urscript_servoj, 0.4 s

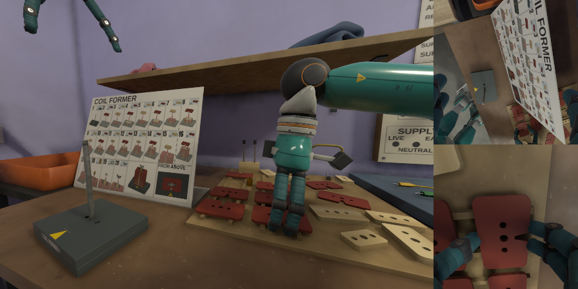R joints 85 64 -52 124 -98 90 100, 427 -135 28, 2 13 -99, -93 38 3, 50, tips 0 -36 145, 12 31 146, -12 31 146. L joints 152 72 -88 67 -69 110 -10, 563 292 400, 14 -5 -99, 75 -64 14, 126, tips 0 75 145, 12 -74 147, -12 -74 147. Torso joints 356. Base. Head -3 6. Camera 183 -5 182, 99 -6 -10, -6 -100 0
servoj([1.4796, 1.1106, -0.9050, 2.1723, -1.7090, 1.5780, 1.7376]) # right
rq_move(154) # right
set_thumb([0.000, -0.036, 0.145]) # right
set_index([0.012, 0.031, 0.146]) # right
set_middle([-0.012, 0.031, 0.146]) # right
servoj([2.6509, 1.2603, -1.5301, 1.1671, -1.1998, 1.9182, -0.1685]) # left
rq_move(0) # left
set_thumb([0.000, 0.075, 0.145]) # left
set_index([0.012, -0.074, 0.147]) # left
set_middle([-0.012, -0.074, 0.147]) # left
set_torso([0.356])
set_base([0.000, 0.000, 0.0000])
set_head([-0.0595, 0.0983])

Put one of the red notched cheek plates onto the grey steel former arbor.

servoj([1.6184, 0.9940, -0.8892, 2.1471, -1.6297, 1.6770, 1.8767]) # right
rq_move(183) # right
set_thumb([0.000, -0.012, 0.139]) # right
set_index([0.012, 0.013, 0.141]) # right
set_middle([-0.012, 0.012, 0.141]) # right
set_head([-0.0607, 0.1001])
